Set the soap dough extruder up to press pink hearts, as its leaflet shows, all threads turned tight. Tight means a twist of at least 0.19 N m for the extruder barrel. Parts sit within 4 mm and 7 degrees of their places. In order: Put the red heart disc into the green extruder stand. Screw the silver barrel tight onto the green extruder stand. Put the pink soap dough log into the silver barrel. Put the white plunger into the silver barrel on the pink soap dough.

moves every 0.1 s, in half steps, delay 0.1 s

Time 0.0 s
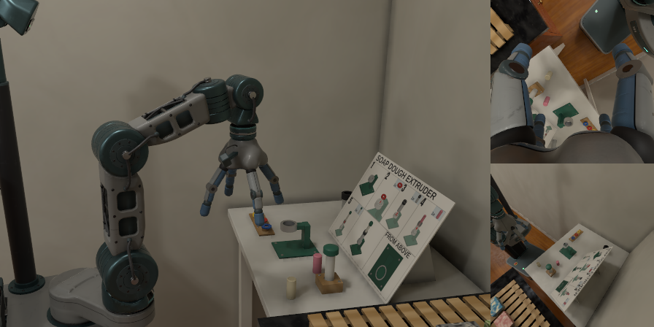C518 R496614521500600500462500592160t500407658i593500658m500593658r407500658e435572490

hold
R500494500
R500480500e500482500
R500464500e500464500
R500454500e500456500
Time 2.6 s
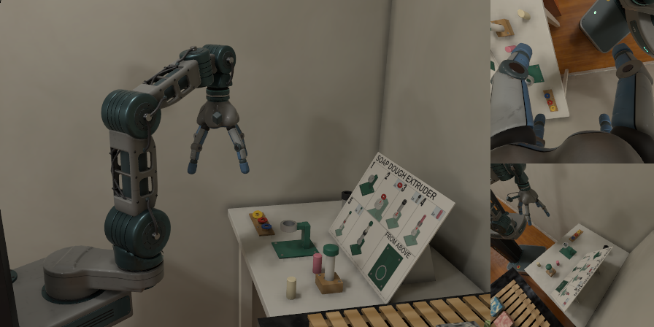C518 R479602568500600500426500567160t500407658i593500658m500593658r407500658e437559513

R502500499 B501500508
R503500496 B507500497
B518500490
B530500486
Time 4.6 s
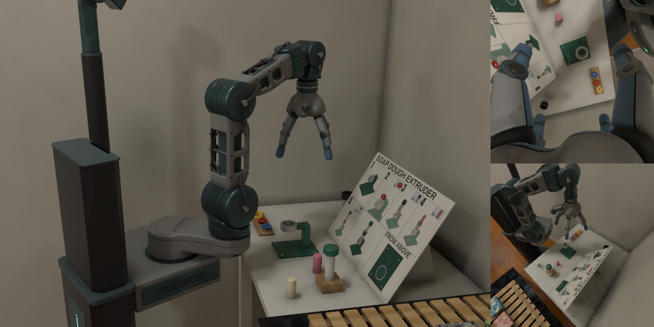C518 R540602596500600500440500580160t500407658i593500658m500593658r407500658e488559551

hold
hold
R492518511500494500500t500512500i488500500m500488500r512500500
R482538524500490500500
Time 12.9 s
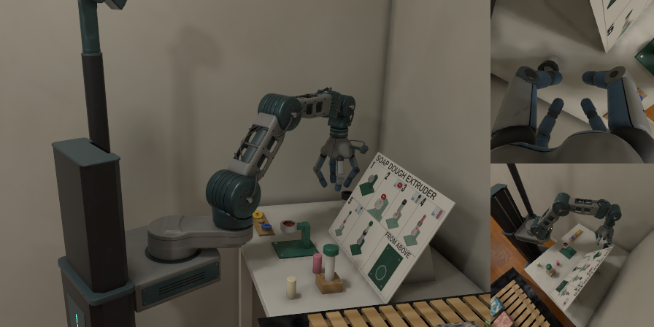C518 R577648648499600500400499493053t500464658i536500658m500536657r464500657e526582601

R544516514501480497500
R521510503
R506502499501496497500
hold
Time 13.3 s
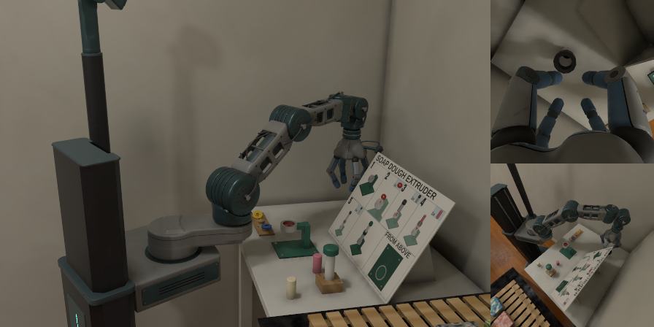C518 R585650651500600500402500482053t500464658i536500658m500536657r464500657e530587604

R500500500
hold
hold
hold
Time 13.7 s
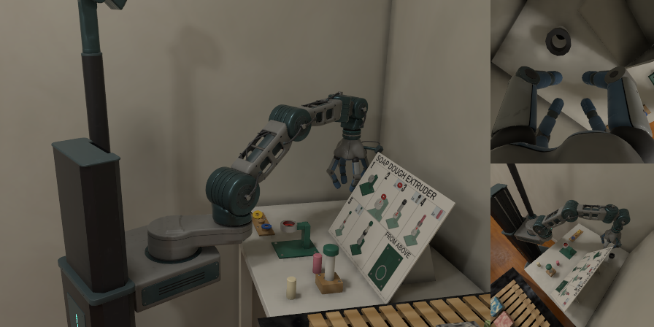C518 R585650651500600500402500481053t500464658i536500658m500536657r464500657e530587604

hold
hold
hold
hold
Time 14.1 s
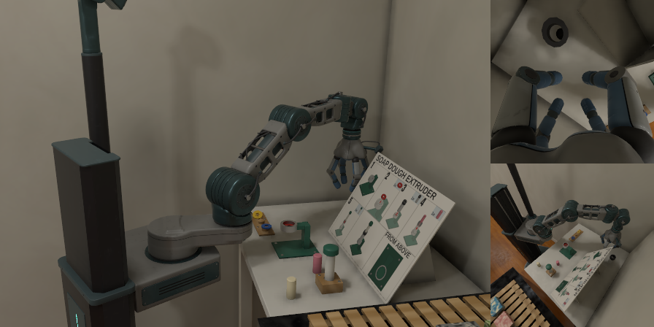C518 R585650651500600500402500481053t500464658i536500658m500536657r464500657e530587604

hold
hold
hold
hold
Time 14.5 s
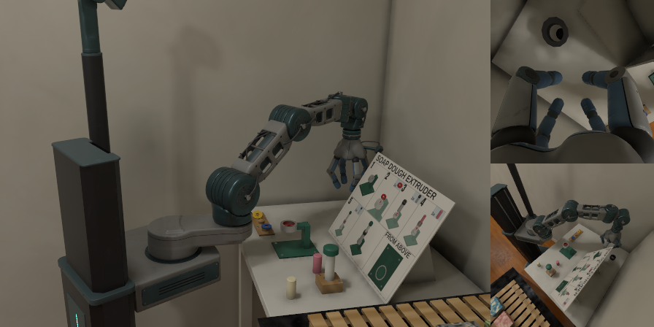C518 R585650651500600500402500481053t500464658i536500658m500536657r464500657e530587604

hold
hold
R500498518500506500500
R501496535500514500500
R499496545500516500500
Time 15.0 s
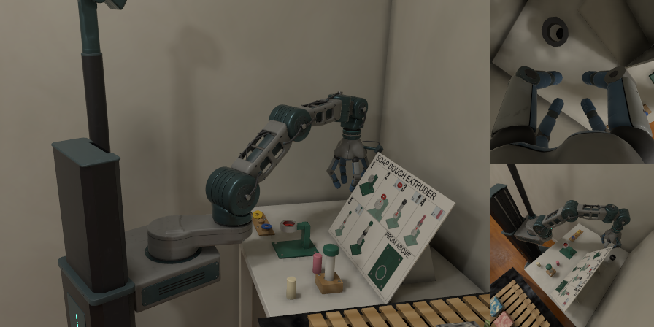C518 R585650653500600500401500485053t500464658i536500658m500536657r464500657e530589608

R499498540500522500500
R500498522500548500500e497508530
R500500509500578500500e492494517
R500500500500594500500e492488506
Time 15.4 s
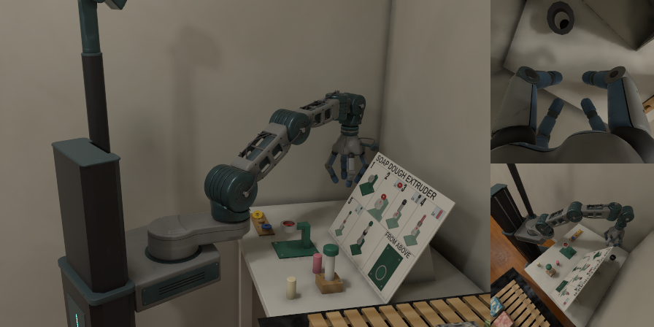C518 R585649660500600500401500513053t500464658i536500658m500536657r464500657e530591614

R499500498500596500500
R500500500500596500500
R500500500500596500500e496496502
R500500500500596500500
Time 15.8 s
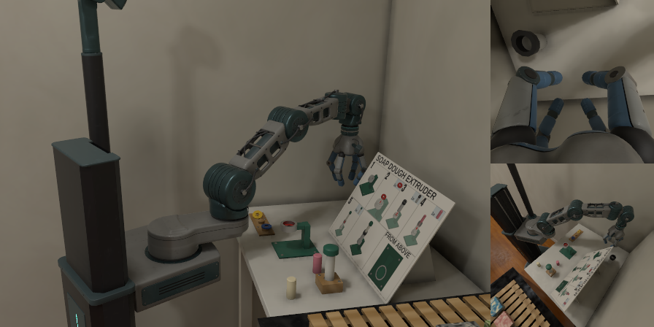C518 R585649660500600500434500575053t500464658i536500658m500536657r464500657e529590615

R500500500500596500500e495494503
R500502500500596500500
R499500498500596500500
R500498500500596500500e495496503
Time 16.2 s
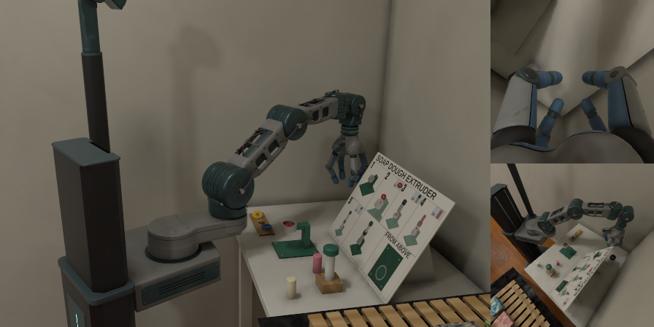C518 R585650660500600499500501600053t500464658i536500658m500536657r464500657e528589616

R500500500502596499500
R500500500500596500500
R502498499502590499500
R514498496502562490500
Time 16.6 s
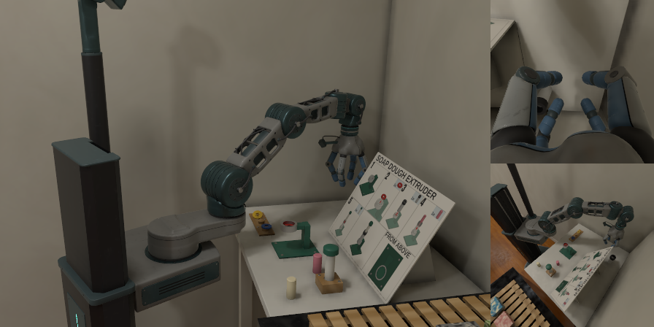C518 R585649660500600500565500576053t500464658i536500658m500536657r464500657e527588617

R527496487500532480500
R536494478495516476500
R545494470493514472500
R547498460493514470500
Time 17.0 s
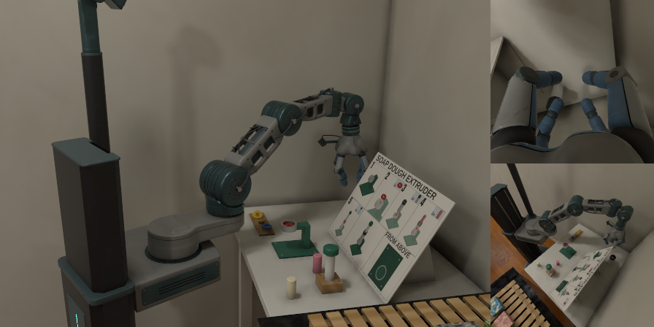C518 R592648657514599498582490557053t500464658i536500658m500536657r464500657e524586620

R547500454490514469500
R541500456491514476500
R531502463495514485500
R519502471497512493500
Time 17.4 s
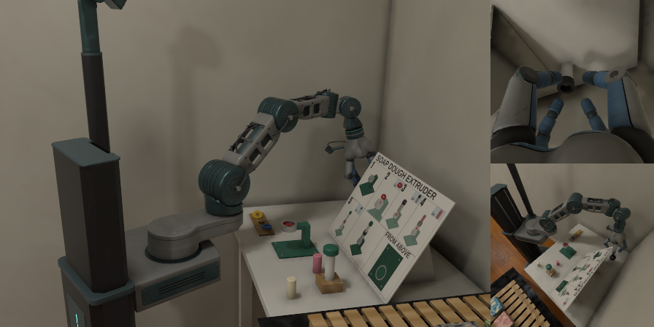C518 R602648648531595491585477548053t500464658i536500658m500536657r464500657e522584618

R510500484
hold
hold
R502502499
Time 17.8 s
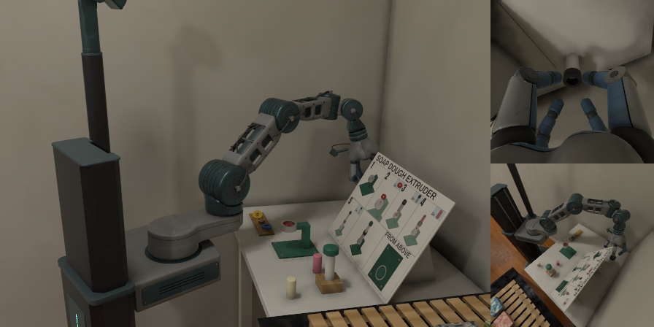C518 R604648645532594489586476545053t500464658i536500658m500536657r464500657e523584619

R508512498
R516524497
R517534494
R512540497
